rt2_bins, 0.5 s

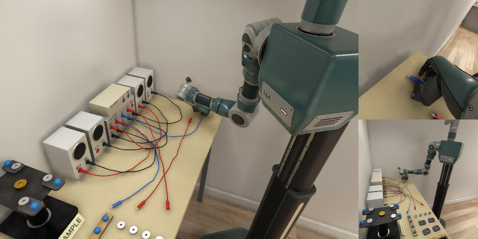R 54 -579 10, -11 -38 -92, -96 28 0, 10, tips 17 29 106, 18 65 108, 6 43 74, -10 40 66, -21 39 60. Base. Camera 475 440 776, -22 -77 -60, -97 25 4

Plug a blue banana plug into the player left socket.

0 128 128 119 128 128 128 228 129 128 129 128 128 128 128 128 128 128 128 128 128 128 128 128 128 128
